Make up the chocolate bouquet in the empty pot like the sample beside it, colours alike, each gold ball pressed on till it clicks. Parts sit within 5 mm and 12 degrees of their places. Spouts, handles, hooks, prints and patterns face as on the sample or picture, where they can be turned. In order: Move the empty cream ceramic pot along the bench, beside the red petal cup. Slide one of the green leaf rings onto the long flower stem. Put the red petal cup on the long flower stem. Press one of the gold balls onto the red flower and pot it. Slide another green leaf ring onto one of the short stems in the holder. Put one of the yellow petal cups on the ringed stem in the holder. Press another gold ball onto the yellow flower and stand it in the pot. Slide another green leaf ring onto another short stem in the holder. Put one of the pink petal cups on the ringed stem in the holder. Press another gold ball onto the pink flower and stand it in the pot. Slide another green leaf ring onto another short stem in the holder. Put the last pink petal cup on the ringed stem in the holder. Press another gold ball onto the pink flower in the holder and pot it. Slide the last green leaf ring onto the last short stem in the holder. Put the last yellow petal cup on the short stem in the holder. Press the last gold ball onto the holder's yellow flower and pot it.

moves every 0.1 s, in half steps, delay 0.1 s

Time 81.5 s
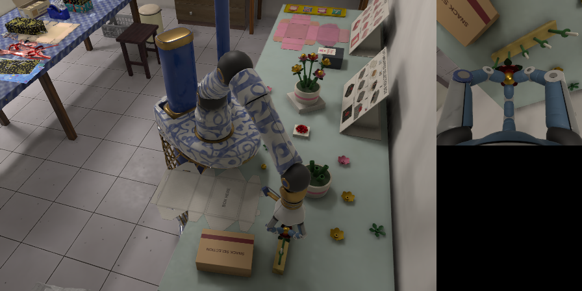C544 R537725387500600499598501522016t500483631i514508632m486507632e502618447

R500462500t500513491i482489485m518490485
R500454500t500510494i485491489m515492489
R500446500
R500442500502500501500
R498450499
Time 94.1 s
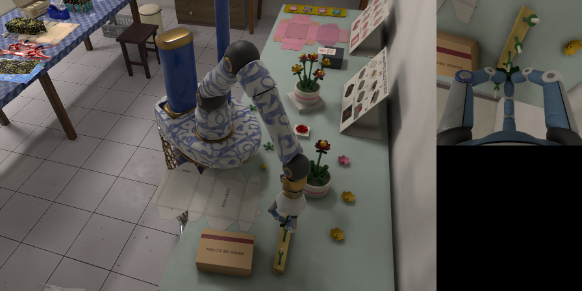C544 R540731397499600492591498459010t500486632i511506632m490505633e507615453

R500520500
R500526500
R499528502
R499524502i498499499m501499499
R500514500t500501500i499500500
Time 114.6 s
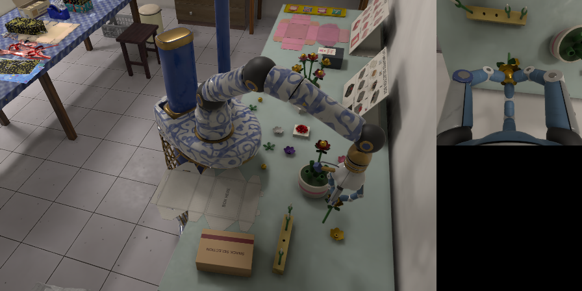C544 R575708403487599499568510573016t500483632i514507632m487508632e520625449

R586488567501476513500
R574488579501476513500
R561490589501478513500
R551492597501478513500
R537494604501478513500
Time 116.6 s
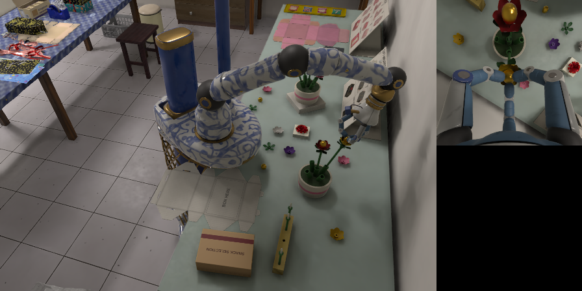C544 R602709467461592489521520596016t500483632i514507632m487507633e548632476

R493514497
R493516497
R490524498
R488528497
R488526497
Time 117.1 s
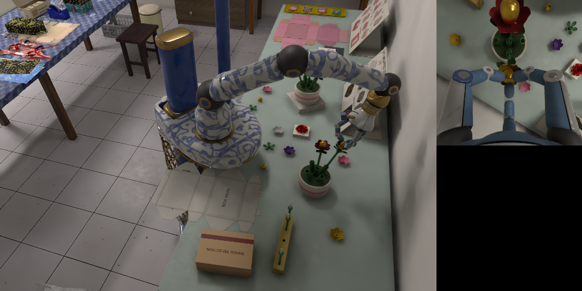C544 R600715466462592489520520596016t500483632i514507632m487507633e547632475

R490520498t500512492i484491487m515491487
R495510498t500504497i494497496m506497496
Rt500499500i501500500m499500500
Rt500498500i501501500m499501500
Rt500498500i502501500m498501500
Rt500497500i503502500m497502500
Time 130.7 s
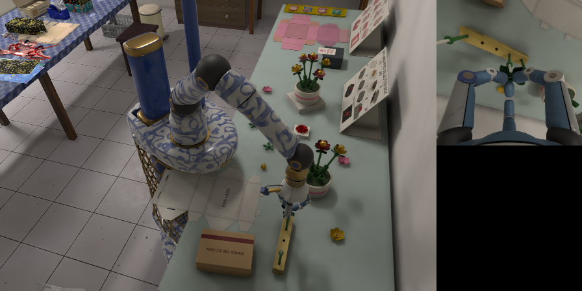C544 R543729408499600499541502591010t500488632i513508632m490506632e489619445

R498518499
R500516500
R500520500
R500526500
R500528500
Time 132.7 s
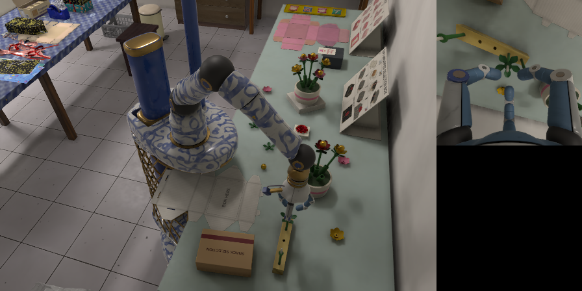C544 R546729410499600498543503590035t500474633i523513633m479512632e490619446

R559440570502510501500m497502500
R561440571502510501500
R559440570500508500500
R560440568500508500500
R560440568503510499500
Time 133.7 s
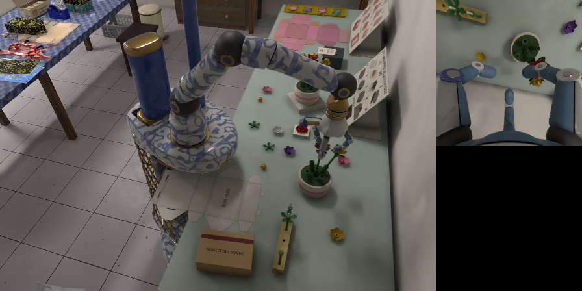C544 R578697446499600498558502581048t500468633i528516633m472516633e502614465

R570502579501510498500
R567522580503510499500
R566538578503510499500
R563546574501510498500
R562550573501510498500
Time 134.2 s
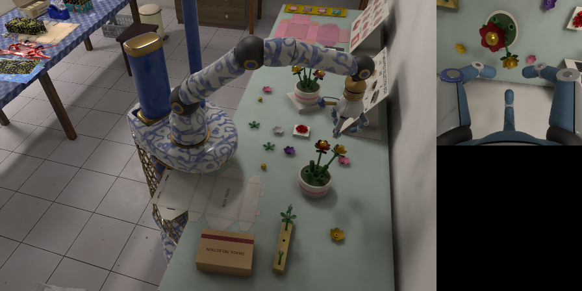C544 R595698465499600499565501576048t500468633i528516633m472516633e517623473

R562554573501510498500
R560562568499510497500
R552572560499508497500
R540586548501506498500
R529598533501504498500
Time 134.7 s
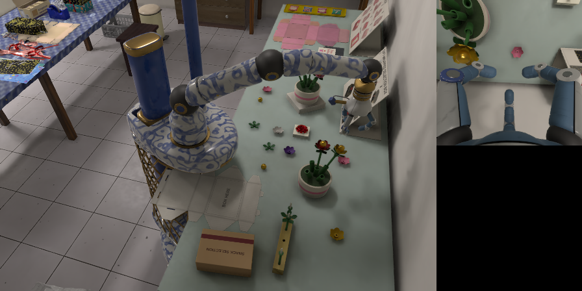C544 R613715486499600499572501569048t500468633i528516633m472516633e533641483

R519604517
R508606508
R503606503
R502600501
R502576501
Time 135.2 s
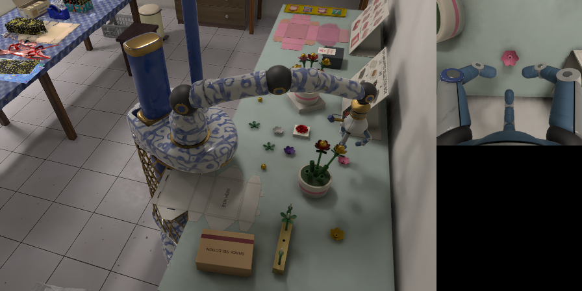C544 R617742491499600499573501568048t500468633i528516633m472516633e540657486

R502548501
R500522500
hold
R500498500
hold
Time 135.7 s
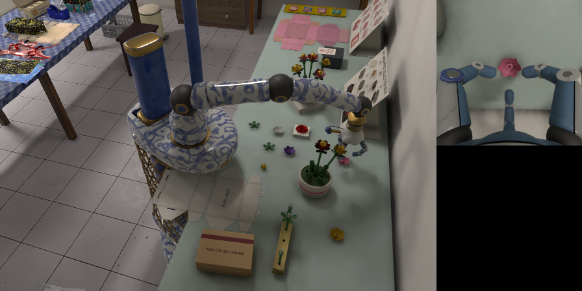C544 R617755491500600499573501568048t500468633i528516633m472516633e541664487

hold
hold
hold
hold
hold
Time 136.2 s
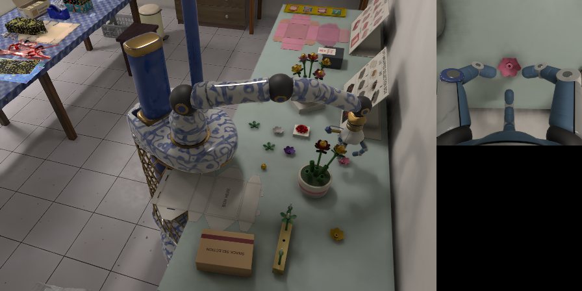C544 R618754491500600499573501568048t500468633i528516633m472516633e541664487

hold
R500514500501502498500
R500528500
R500536500
R500536500
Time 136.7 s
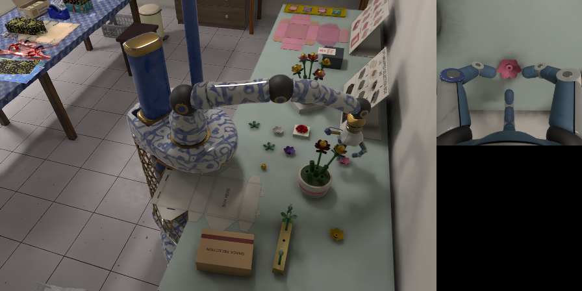C544 R618757491500600500574500568048t500468633i528516633m472516633e542665486

R500532500
R500526500
R500514500
hold
hold
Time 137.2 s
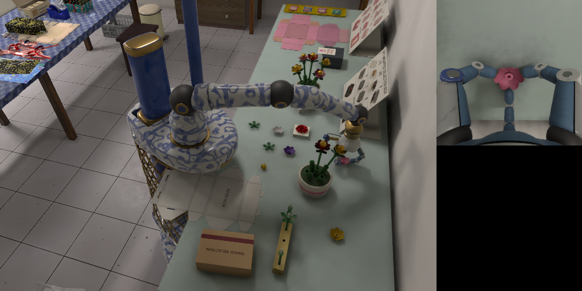C544 R618765491500600500574500568048t500468633i528516633m472516633e542671487

Rt500505500i496498500m504497500
hold
Ri496497500m504497500
Rt500505500i495497500m505498500
Rt500506500i495497500m505498500
Rt500500499i499499499m501500499
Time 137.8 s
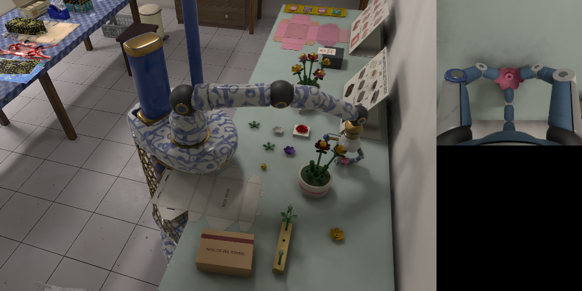C544 R618765491501600500574500568038t500473633i523513633m477513633e542670487

Rt500502498i497498498m503498498
Ri496497497m504497497
R498492499
R498476499
R500452500
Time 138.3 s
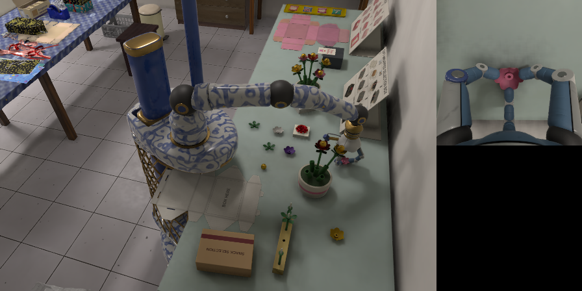C544 R618765491501600500574500568036t500474633i522513633m477513633e542670487

R501430498
R499412497
R499398497
R500390496
R501388494
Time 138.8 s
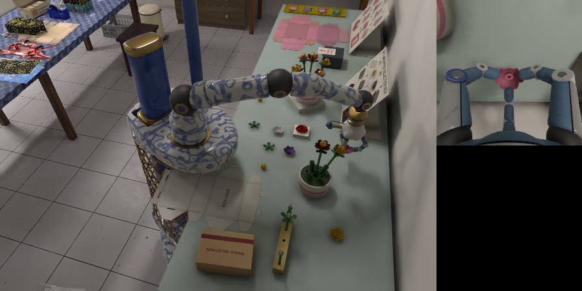C544 R617745490501600500574500568036t500474633i522513633m478512632e540657486

R498392484
R496398470500502500500
R494408449
R492422429500504500500
R489442412
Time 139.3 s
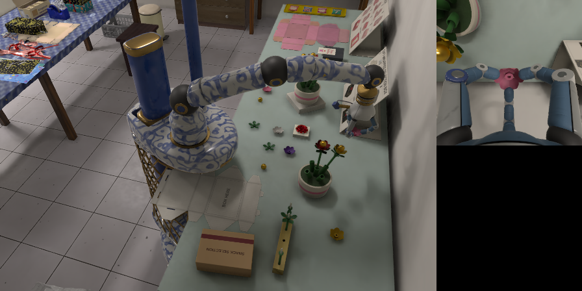C544 R617717484502600500574499567036t500474633i522513633m478512632e535645484

R485458401500504500500
R480476397500506500500
R472494396499506502500
R467506398499506502500
R459516401499506502500
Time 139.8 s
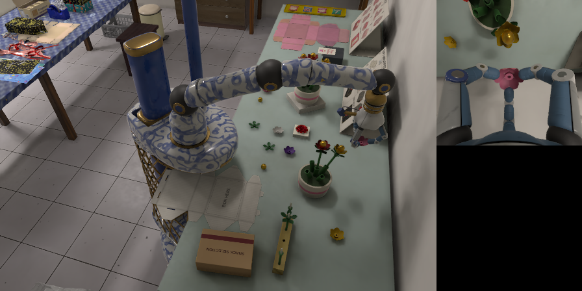C544 R612707458501600500577499563036t500474633i522513633m478512632e531642472

R450522406499506502500
R442524409500506500500e459476445
R435522414500506500500e453470448
R428522422500506500500e450466456
R422522430499506502500
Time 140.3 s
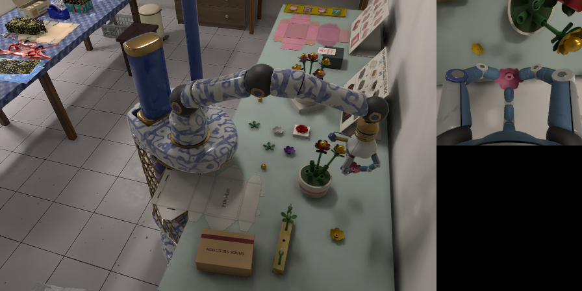C544 R597713433501600500581499559036t500474633i522513633m478512632e521636458

R415522436499506502500
R410520442500506500500
R405520449500506500500t500503498i497497498m503499499
R401520456
R401520462499504502500
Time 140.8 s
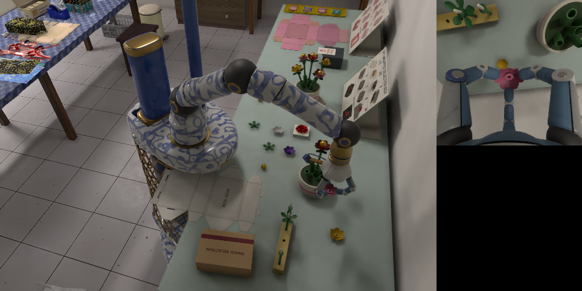C544 R574719417501600500584500554036t500474633i522513633m478512632e505626450

R398520468500506500500
R400518473500506500500
R416514478
R441510485501502503500
R466506492501502503500
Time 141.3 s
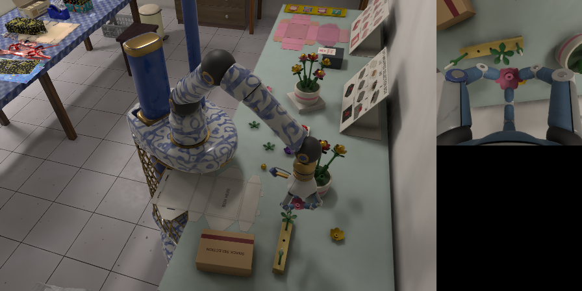C544 R548724409501600499586499551035t500474632i522513633m478513632e491617448

R486504496
R496500498
hold
hold
R502512501505500498500
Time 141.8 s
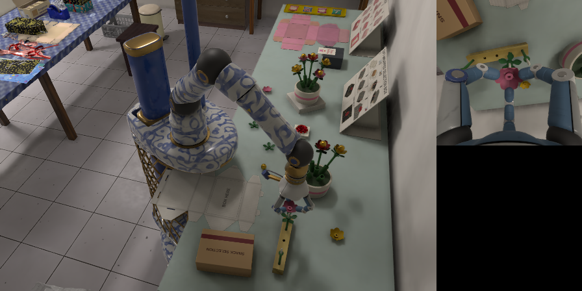C544 R543725408500600500586500550035t500474632i522512633m478513633e489617448

R502524501510498498500
R501526498509498500500
R500520500506500501500
R499518502503500499500
R500518500
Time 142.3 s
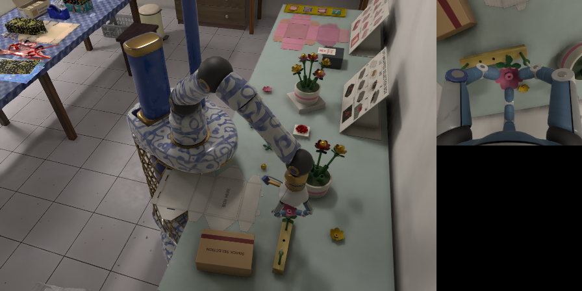C544 R543730408501600506586496551036t500474632i523512633m478513633e489620444

R498522499
R497524501t500502500i497499499m502498499
R497516501t500501500i499500500m501499500
Rt500499500i501500500m500501500
Rt500498500i502501500m499501500
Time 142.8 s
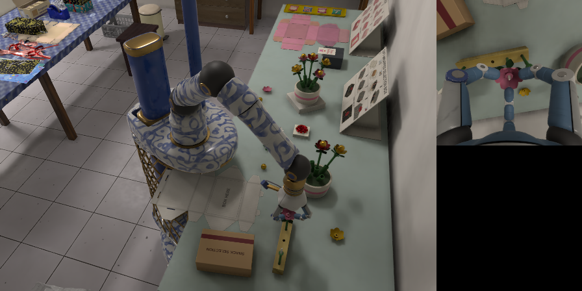C544 R543735408501600506586496551036t500474633i523513633m477513633e490622442

Rt500497500i502501500m498501500
Rt500495500i504503500m495503500
Rm496502500
hold
R500496500
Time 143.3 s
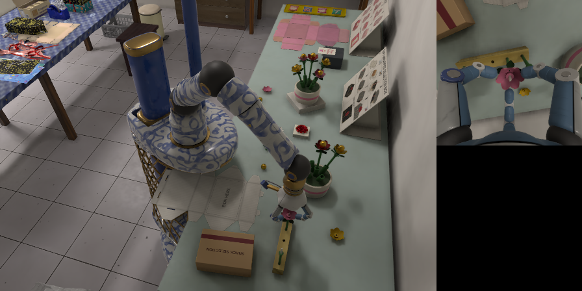C544 R543735408501600506586496551046t500469633i527515633m473515633e490622442

R500484500
R500468504t500502500i497499500m503498500
R500462529t500504500i495498500m505497500
R498464558
R498468584500498500500t500504500i496497500m505498500
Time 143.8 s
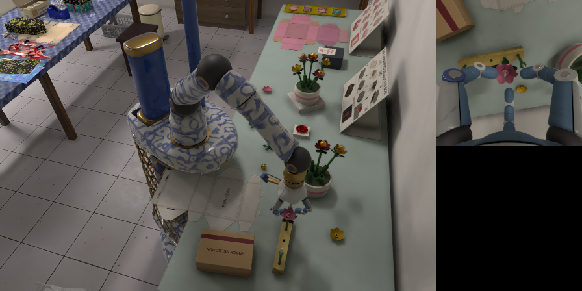C544 R543730410501600506586496551042t500470633i525515633m475514633e489619445

R497474600t500502500i499499499m502499499
R497480606499498502500t500503499i496498498m504498498
R497484610t500501500i499500500m501500500
R497490610500498500500t500501499i497498499m503498499
R498496608t500501501i500500501m499500501
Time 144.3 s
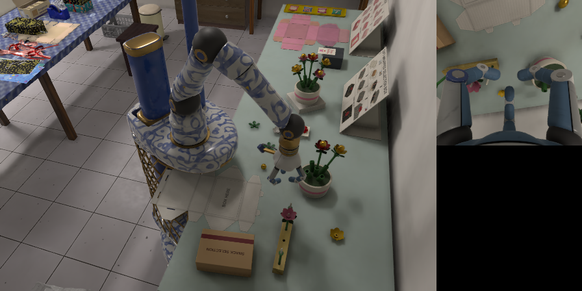C544 R543723439501600504585497552032t500475632i520512632m480512632e486608461

R498502608t500501500i499499500m502499500
R497506610501498503500t500503499i497498499m503498499
R497510610t500501500i501500500m499501500
R496512608500498500500i501501501
R497514606i502501501
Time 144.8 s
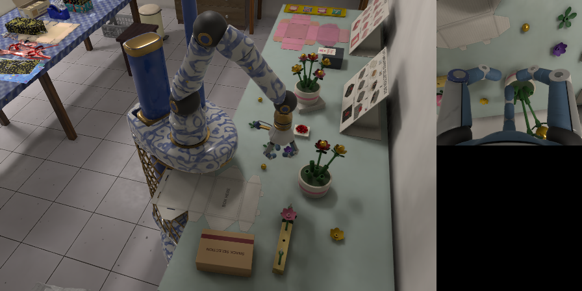C544 R543725469501600504585497553028t500477632i519511632m482511632e487603474

R498514608500498500500
R498514608
R496514608
R496514608500498500500
R498514608
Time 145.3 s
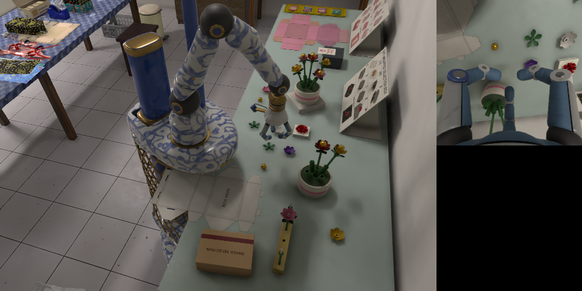C544 R542728498501600503584498554031t500477632i520512632m480512632e491602484

R498514608500498500500
R498514608
R498514608
R496514608500498500500
R496514608
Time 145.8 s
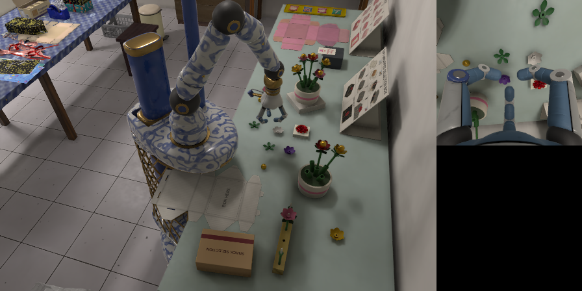C544 R542732527501600502583499556031t500477632i520512632m480512632e500605496

R498514608
R498516608503498499500
R496520608501498498500
R497524606500498500500
R497528606500498500500
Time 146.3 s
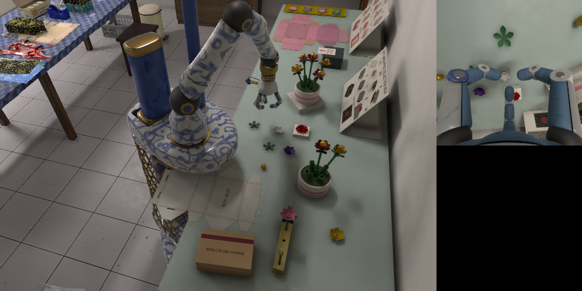C544 R542737556501600501582499557031t500477632i520512632m480512632e508612512

R498534604
R497536601501498498500
R497538601
R497538601500498500500
R498536598
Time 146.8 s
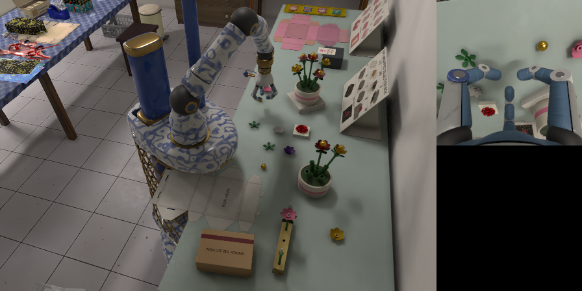C544 R542746582500600500582500558031t500477632i520512632m480512632e514625531

R499534591
R500526570503498499500
R499516546
R499508522
R501502507
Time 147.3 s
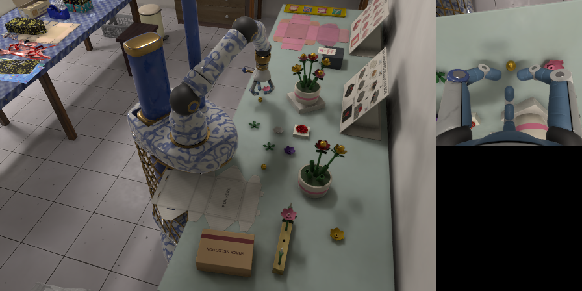C544 R542754603500600499581500559031t500477632i520512632m480512632e515640545

hold
hold
hold
hold
R501512498
R499526497
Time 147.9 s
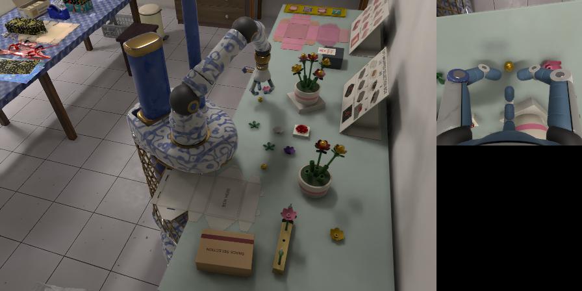C544 R542754604500600500581500559031t500477632i520512632m480512632e515640546

R498536499498500499500
R500536500
R500532500
R500526500
hold
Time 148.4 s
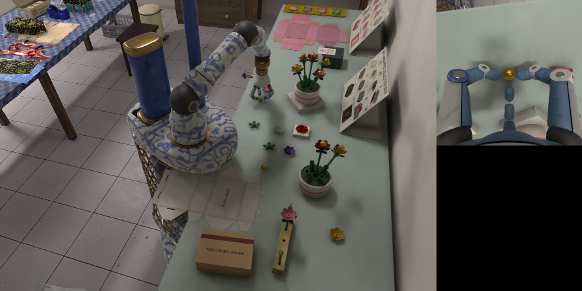C544 R542762603501600499581500559031t500477632i520512632m480512632e516646549

R500504500
hold
Rt500506500i496498500m504497500
hold
Ri496498500
Rt500503500i496498500m504498500
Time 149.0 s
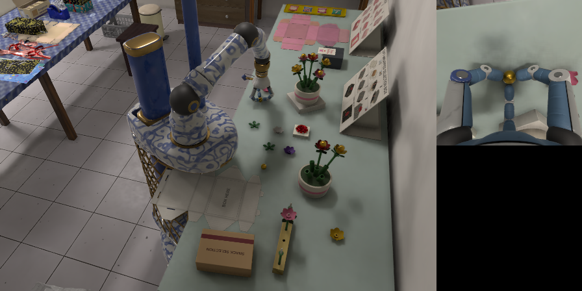C544 R542765603501600499581500559024t500481633i518510632m482510632e517647549

Rt500503500i496498500m504498500
Rt500503500i496497500m504498500
Rt500499500i500499500m502499500
Rt500503498i495497497m505497497
R498492499
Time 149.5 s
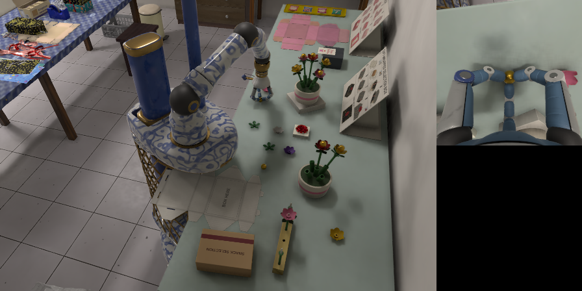C544 R542764603501600499581500559017t500484633i514508633m486508633e517647549

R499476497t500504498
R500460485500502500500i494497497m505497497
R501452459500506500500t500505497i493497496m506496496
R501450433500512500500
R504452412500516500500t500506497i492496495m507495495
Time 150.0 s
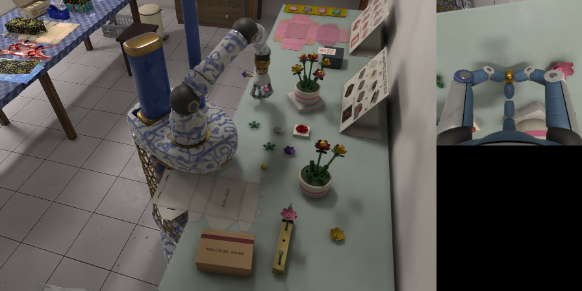C544 R542757599501600499582500558016t500484633i514508633m486508633e516640545

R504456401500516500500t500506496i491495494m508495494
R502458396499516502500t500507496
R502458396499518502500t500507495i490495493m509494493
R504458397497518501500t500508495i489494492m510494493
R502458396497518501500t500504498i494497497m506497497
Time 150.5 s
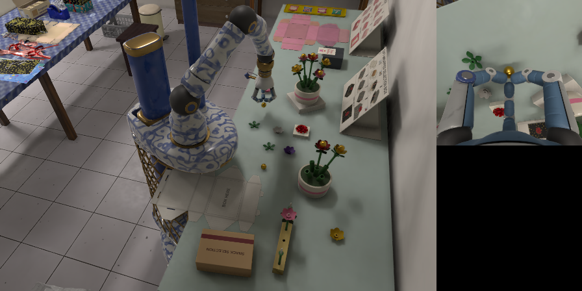C544 R542745574501600501590499545003t500489630i508504629m492504628e512622528

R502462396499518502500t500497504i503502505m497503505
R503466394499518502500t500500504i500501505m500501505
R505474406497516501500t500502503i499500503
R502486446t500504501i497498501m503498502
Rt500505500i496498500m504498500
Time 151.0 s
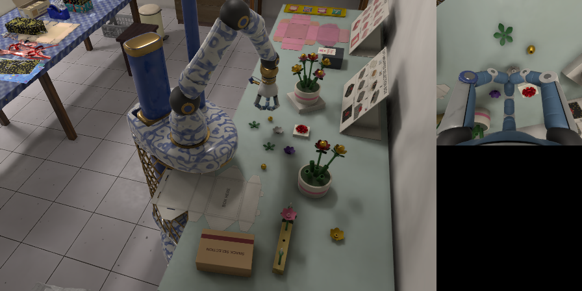C544 R542736547501600500596499530002t500491633i507504633m492504632e505610511

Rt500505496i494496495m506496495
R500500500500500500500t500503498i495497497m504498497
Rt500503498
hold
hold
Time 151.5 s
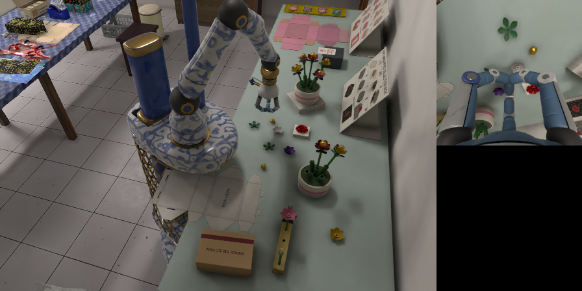C544 R542735545501600500596499529000t500492633i506504634m493504633e504609510

Rt500500501i498499500m502499500
Rt500486510i513507511m488507511
Rt500457517i538522517m465520517
Rt500441513i553531513m450529514
Rt500450505i550529502m457525505
Rt500467496m470517496
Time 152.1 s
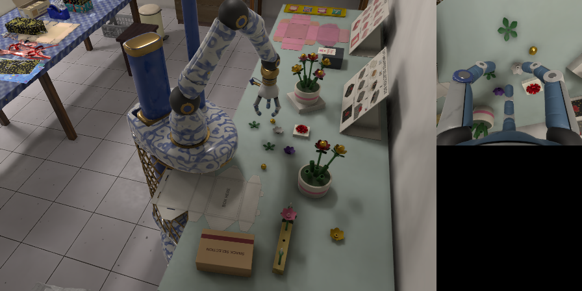C544 R542735545501600500596499529075t500452651i539523651m463521651e504609510

Rt500483495i515508495m481511495
Rt500492497
hold
hold
R503504508494492499500t500508500i497498500m503499500
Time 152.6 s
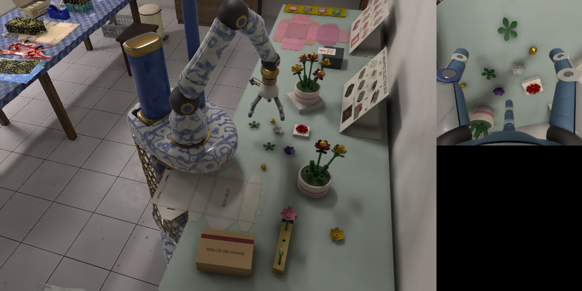C544 R542735545501600500596499529142t500418647i570540647m429540647e504609510

R505512518487484499500t500513500i492495500m508496500
R508518527482478496500i490494500m510495500
R510522533477474497500t500508499i490495499m509495499
R509524535477470497500t500505500i490495500m509495500
R510526533477470497500t500505500i490494500m509495500
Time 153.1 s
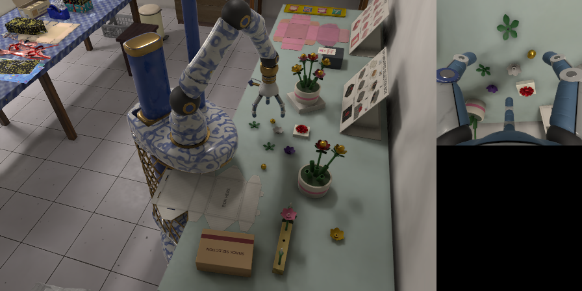C544 R544739549503599487590503543122t500432647i559534647m440535647e507614519

R508528532477472497500t500505500i489494500m510494500
R507530534477472497500t500506500i490494500m509495500
R509530535478472495500t500507500i490494500m509495500
R510530533478472495500t500508500i490494500m510494500
R508532532477470497500t500508500i490494500m510494500
